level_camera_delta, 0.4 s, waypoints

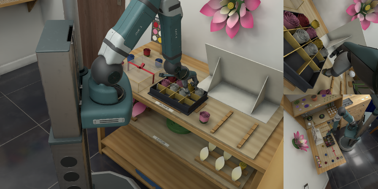R 286 748 1068, 34 94 -7, 60 -16 78, 33, tips 15 14 124, 15 80 125, 6 44 74. Base. Camera 859, 3 59 80, 100 -5 0

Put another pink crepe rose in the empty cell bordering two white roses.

R523501455524544519501t500499500i500500500m500500500 B500500500
